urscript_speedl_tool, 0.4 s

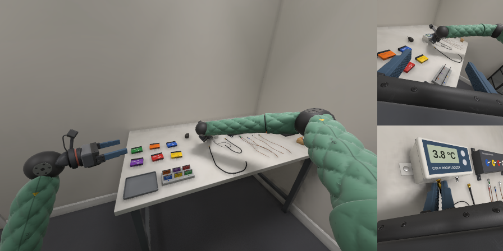R 166 484 849, 38 65 66, 72 -65 23, 7. L -281 295 440, 77 8 63, 64 -14 -76, 110. Camera 521, 0 41 91, 100 0 0

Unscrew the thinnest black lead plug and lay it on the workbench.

speedl(in_tool([-0.001, -0.003, -0.003, -0.61, -0.01, -0.35]), a=5) # right
rq_move(254) # right
speedl(in_tool([0.000, -0.001, -0.002, 0.00, 0.00, 0.00]), a=5) # left
rq_move(0) # left
